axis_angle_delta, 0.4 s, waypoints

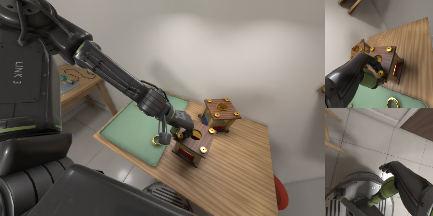R -64 -312 445, 37 52 -77, -37 -67 -64, 96, tips 15 -12 123, 21 106 124, 4 106 125, -13 107 122, -28 104 102. L 323 24 1017, 0 0 -100, -48 88 0, 21, tips 15 -28 124, 24 -65 125, 6 -64 125, -10 -40 66, -21 -39 59. Base. Head 19 48. Camera 94 25 1424, 63 22 -74, 32 -95 0

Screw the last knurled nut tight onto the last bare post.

right position: 0.0 0.0 0.0; index: 0.0 0.0 0.0; ring: 0.0 0.0 0.0
left position: 0.0 0.1 -0.1; rotation: 0.00 0.03 -1.00 12.9; gripper: 0.2; thumb: 0.3 -2.9 -1.1; index: -0.2 1.3 -0.4; middle: 0.0 1.3 -0.6; ring: 0.0 0.0 -0.3; little: 0.0 0.0 -0.3
base: 0.0 0.0 0.0
